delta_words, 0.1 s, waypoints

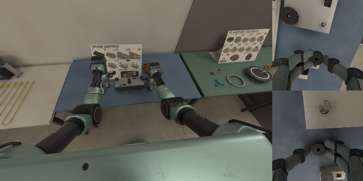R 118 710 495, 0 100 0, -11 0 99, 26, tips 0 -22 145, 12 21 146, -12 21 146. L -223 634 464, 0 100 0, 26 0 -96, 15, tips 0 16 144, 12 -16 146, -12 -15 146. Base. Camera 1530, 0 84 54, 100 0 0

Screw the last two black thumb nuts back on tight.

R near 1 tipaway 0 close 7t500503500i500494500m500500500 L cw 1 close 14t500477489i500519492m500518492 B500500500
